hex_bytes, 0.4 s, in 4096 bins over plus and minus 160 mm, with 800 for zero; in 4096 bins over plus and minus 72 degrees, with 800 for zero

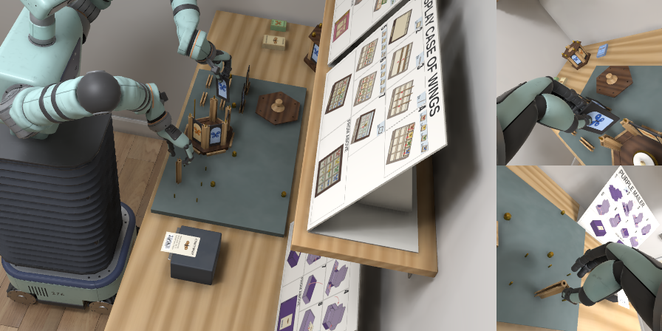R -82 1245 1085, 0 100 0, 87 0 -49, 28, tips 13 19 105, 20 59 105, 5 60 105. L 26 1156 1321, 10 99 -2, -61 4 -79, 0, tips 13 -32 104, 20 -44 105, 6 -45 105. Base. Camera 2199, 7 76 65, 100 -9 0

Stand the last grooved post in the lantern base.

8057FD7FF800800800A4D8008008008008008008008008007F080688A7DD818830FED800800800800800800800800800800800800
